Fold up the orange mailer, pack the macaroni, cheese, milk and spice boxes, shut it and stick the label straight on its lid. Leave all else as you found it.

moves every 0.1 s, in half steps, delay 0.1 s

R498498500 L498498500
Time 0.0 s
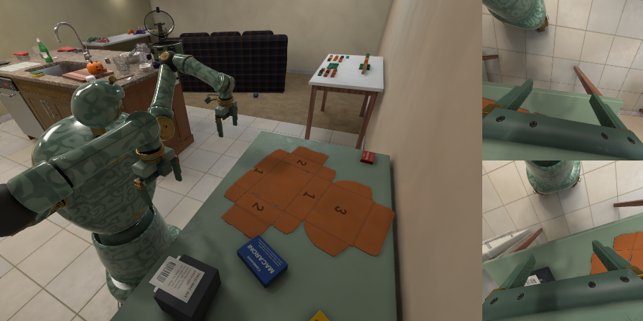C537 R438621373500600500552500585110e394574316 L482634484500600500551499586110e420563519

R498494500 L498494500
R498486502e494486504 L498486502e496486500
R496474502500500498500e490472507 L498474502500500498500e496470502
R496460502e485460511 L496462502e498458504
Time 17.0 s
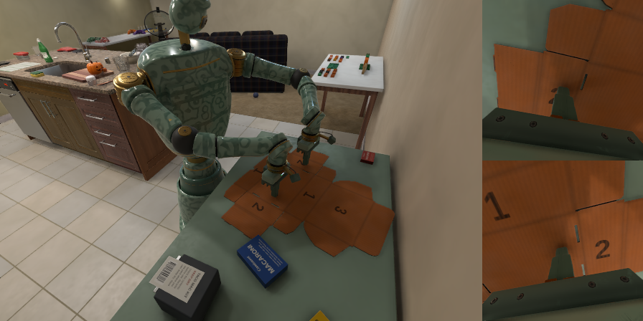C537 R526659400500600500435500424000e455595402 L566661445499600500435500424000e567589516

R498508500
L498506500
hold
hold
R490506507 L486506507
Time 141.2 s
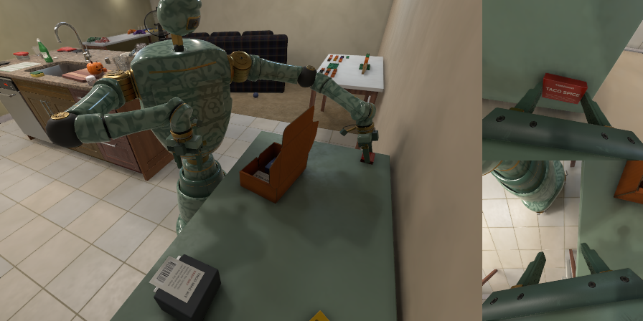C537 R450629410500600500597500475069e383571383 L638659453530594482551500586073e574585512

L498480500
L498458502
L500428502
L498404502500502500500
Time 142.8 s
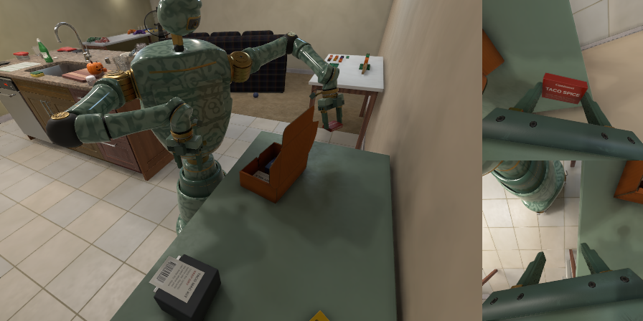C537 R450629410500600500597500475069e383571383 L596630479515594469591499542073e555555558

L407500527500568502500e462502540
L411500523500568502500e468504532
L409500513500568500500
L406502502500566500500
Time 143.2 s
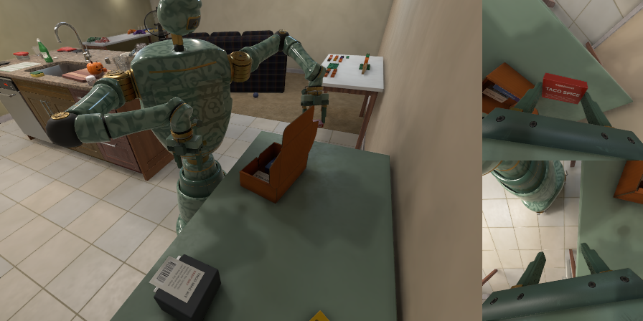C537 R450629410500600500597500475069e383571383 L577630484498594466600500494073e548555566

L408502475500556502500
L413504449500544502500e536516472
L424506428500528500500e555524449
L435504418500516500500e564528432
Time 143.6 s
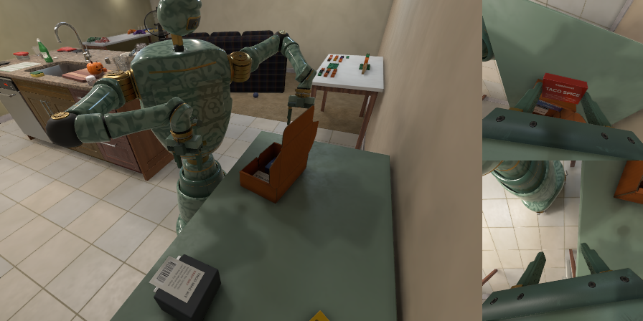C537 R450629410500600500597500475069e383571383 L558631477486594469590500457073e555558560

L439504413500510500500e566534422
L441504411498510500500
L441504411498510500500
L441502413500510500500
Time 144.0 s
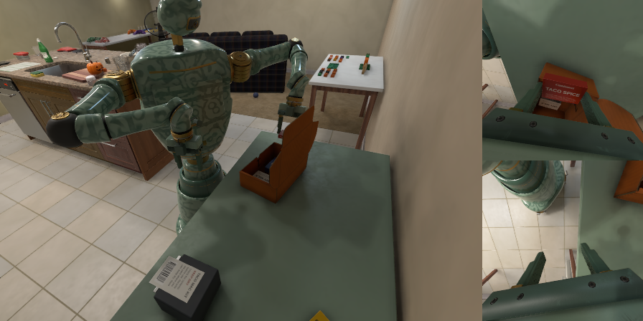C537 R450629410500600500597500475069e383571383 L545633458483594470586500450073e568566541

L441502413500510500500
L441502411498510500500
L441504411498510500500
L441504411500510500500e509534379
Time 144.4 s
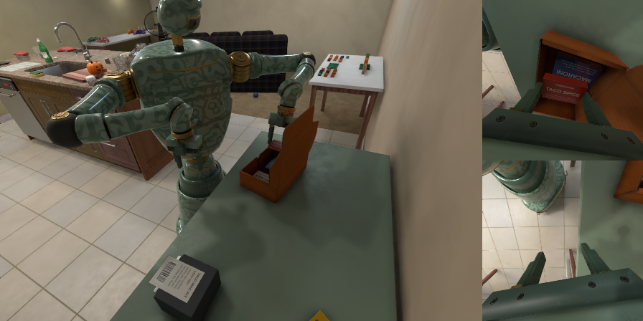C537 R450629410500600500597500475069e383571383 L532633439481594472583500444073e575577516

L441502411500510500500e497528378
L443502417498508500500
L463506450498506500500
L489506485
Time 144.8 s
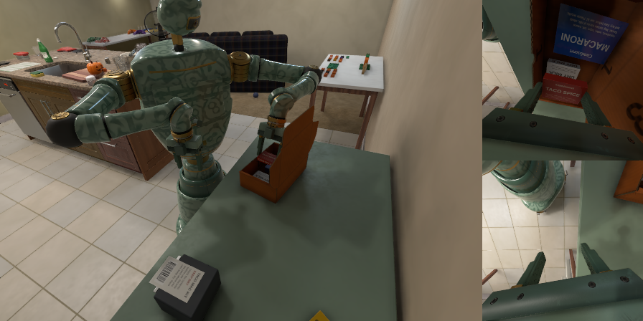C537 R450629410500600500597500475069e383571383 L520635421479594473579500438073e573582494

L500504502
hold
hold
hold
